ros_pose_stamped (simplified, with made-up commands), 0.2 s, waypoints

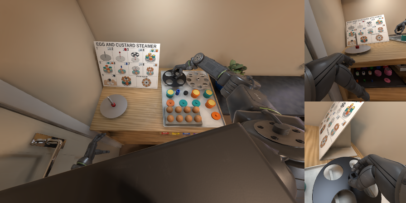R 602 -323 63, -15 34 -93, 91 41 0, 20, tips 13 24 104, 20 56 105, 5 57 105, -8 34 51, -17 33 46. L 266 216 8, 27 -57 -78, -96 -9 -27, 81, tips 13 10 103, 18 -89 104, 3 -90 105, -11 -90 102, -24 -88 86. Base. Head -15 60. Camera 117 -18 631, 48 -13 -87, -26 -97 0
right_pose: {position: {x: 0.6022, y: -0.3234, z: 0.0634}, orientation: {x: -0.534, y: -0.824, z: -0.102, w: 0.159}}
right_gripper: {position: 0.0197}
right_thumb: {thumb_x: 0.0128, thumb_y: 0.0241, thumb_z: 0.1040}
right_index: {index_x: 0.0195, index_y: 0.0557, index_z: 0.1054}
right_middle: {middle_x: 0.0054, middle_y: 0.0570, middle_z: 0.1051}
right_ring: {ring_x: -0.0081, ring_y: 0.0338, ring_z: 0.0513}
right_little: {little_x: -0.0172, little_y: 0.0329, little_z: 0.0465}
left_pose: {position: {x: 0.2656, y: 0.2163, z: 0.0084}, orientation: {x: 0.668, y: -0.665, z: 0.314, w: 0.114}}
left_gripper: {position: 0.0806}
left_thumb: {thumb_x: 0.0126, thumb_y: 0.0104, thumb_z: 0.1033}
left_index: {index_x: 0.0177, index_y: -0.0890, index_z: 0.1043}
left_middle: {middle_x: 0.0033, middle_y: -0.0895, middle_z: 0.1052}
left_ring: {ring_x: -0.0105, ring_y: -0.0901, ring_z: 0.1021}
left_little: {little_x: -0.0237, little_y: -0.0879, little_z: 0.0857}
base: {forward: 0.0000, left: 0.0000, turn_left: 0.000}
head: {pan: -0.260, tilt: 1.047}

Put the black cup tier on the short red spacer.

right_pose: {position: {x: 0.5767, y: -0.3066, z: 0.1124}, orientation: {x: -0.533, y: -0.824, z: -0.103, w: 0.161}}
right_gripper: {position: 0.0049}
right_thumb: {thumb_x: 0.0149, thumb_y: 0.0406, thumb_z: 0.0983}
right_index: {index_x: 0.0183, index_y: 0.0472, index_z: 0.1031}
right_middle: {middle_x: 0.0053, middle_y: 0.0485, middle_z: 0.1021}
right_ring: {ring_x: -0.0081, ring_y: 0.0338, ring_z: 0.0501}
right_little: {little_x: -0.0173, little_y: 0.0329, little_z: 0.0451}
left_pose: {position: {x: 0.2651, y: 0.2162, z: 0.0086}, orientation: {x: 0.668, y: -0.665, z: 0.315, w: 0.115}}
base: {forward: -0.0002, left: 0.0001, turn_left: 0.000}
